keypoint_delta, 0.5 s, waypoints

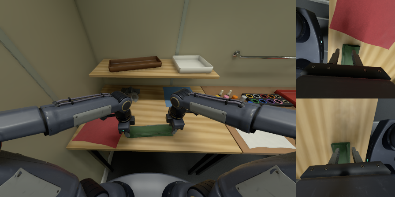R 134 490 295, 0 100 0, 7 0 -100, 39. L -110 490 278, -1 100 0, -7 0 100, 39. Base. Head 0 42. Camera 550, 0 67 74, 100 0 0

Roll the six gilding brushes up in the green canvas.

R496508526500499500500500500 L500508526501499502501499502 B500500500 E500500
